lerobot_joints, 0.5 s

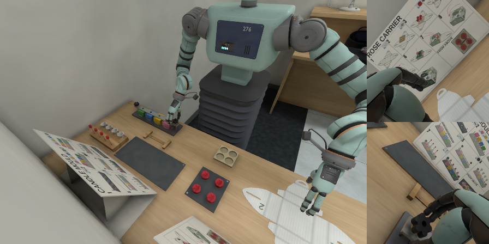R joints -12 25 -31 130 17 -93 71, 298 -187 875, 0 0 -100, 99 -12 0, 43, tips 13 13 104, 18 69 105, 4 67 105. L joints 9 60 -8 108 68 -75 46, 449 401 982, 0 0 -100, -100 0 0, 81, tips 13 10 103, 18 -89 104, 3 -89 105. Torso joints 360. Base. Camera 813 236 1467, -60 -43 -67, -56 83 -3
{"right_j1.pos": -12.0, "right_j2.pos": 24.6, "right_j3.pos": -30.5, "right_j4.pos": 130.4, "right_j5.pos": 17.2, "right_j6.pos": -93.2, "right_j7.pos": 70.7, "right_grip.pos": 53, "right_thumb_x.pos": 12.7, "right_thumb_y.pos": 12.9, "right_thumb_z.pos": 104.4, "right_index_x.pos": 17.6, "right_index_y.pos": 69.3, "right_index_z.pos": 104.9, "right_middle_x.pos": 3.5, "right_middle_y.pos": 67.3, "right_middle_z.pos": 105.0, "left_j1.pos": 8.6, "left_j2.pos": 60.5, "left_j3.pos": -8.4, "left_j4.pos": 108.0, "left_j5.pos": 68.2, "left_j6.pos": -75.5, "left_j7.pos": 46.1, "left_grip.pos": 100, "left_thumb_x.pos": 12.7, "left_thumb_y.pos": 10.3, "left_thumb_z.pos": 103.3, "left_index_x.pos": 17.8, "left_index_y.pos": -89.0, "left_index_z.pos": 104.3, "left_middle_x.pos": 3.4, "left_middle_y.pos": -89.5, "left_middle_z.pos": 105.3, "t1.pos": 359.6, "forward.pos": 0.0, "left.pos": 0.0, "turn_left.pos": 0.0}

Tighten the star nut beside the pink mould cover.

{"right_j1.pos": -9.0, "right_j2.pos": 22.1, "right_j3.pos": -30.1, "right_j4.pos": 128.6, "right_j5.pos": 18.3, "right_j6.pos": -95.6, "right_j7.pos": 70.3, "right_grip.pos": 55, "right_thumb_x.pos": 12.6, "right_thumb_y.pos": 10.9, "right_thumb_z.pos": 104.4, "right_index_x.pos": 17.7, "right_index_y.pos": 67.6, "right_index_z.pos": 105.0, "right_middle_x.pos": 3.6, "right_middle_y.pos": 68.9, "right_middle_z.pos": 105.0, "left_j1.pos": 8.7, "left_j2.pos": 60.4, "left_j3.pos": -8.4, "left_j4.pos": 107.9, "left_j5.pos": 68.2, "left_j6.pos": -75.4, "left_j7.pos": 46.0, "left_grip.pos": 100, "left_thumb_x.pos": 12.7, "left_thumb_y.pos": 10.2, "left_thumb_z.pos": 103.3, "left_index_x.pos": 17.8, "left_index_y.pos": -89.0, "left_index_z.pos": 104.3, "left_middle_x.pos": 3.4, "left_middle_y.pos": -89.4, "left_middle_z.pos": 105.3, "t1.pos": 359.6, "forward.pos": 0.1, "left.pos": -0.1, "turn_left.pos": 0.0}
